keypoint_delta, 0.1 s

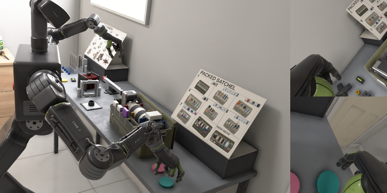R 184 766 1037, 0 100 0, 96 0 -29, 78, tips 15 0 125, 24 93 126, 6 93 125, -10 41 66, -22 39 59. L -108 452 1650, 17 99 1, -97 17 -14, 14, tips 15 -26 124, 15 -68 125, 6 -43 74, -10 -40 66, -22 -39 59. Base. Camera 814, 5 38 92, 99 -12 0

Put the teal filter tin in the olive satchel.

R501510501499500499499500499t500500500i499500500m500500500r500500499l500500500 L500500500t500499500i500500500m500500500r500499499l500500500 B500500500
